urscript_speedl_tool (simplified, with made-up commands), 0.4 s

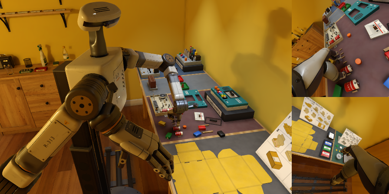R -24 400 377, 0 100 0, 99 0 -16, 96, tips 15 -12 123, 21 106 124, 4 106 125, -13 107 122, -28 104 102. L 160 835 1151, 0 100 0, 21 0 -98, 34, tips 15 -22 124, 24 -71 125, 6 -71 125, -10 -41 66, -21 -39 60. Base. Camera 891, -2 48 88, 100 5 0

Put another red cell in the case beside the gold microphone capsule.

right: speedl(in_tool([0.000, 0.000, 0.000, 0.00, 0.00, 0.00]), a=5)
right: rq_move(0)
right: set_thumb([0.000, 0.000, 0.000])
right: set_index([0.000, 0.000, 0.000])
right: set_middle([0.000, 0.000, 0.000])
right: set_ring([0.000, 0.000, 0.000])
right: set_little([0.000, 0.000, 0.000])
left: speedl(in_tool([-0.001, 0.009, 0.024, 0.01, 0.01, 0.14]), a=5)
left: rq_move(164)
left: set_thumb([0.000, 0.000, 0.000])
left: set_index([0.000, 0.000, 0.000])
left: set_middle([0.000, 0.000, 0.000])
left: set_ring([0.000, 0.000, 0.000])
left: set_little([0.000, 0.000, 0.000])
set_base([0.000, 0.000, 0.000])
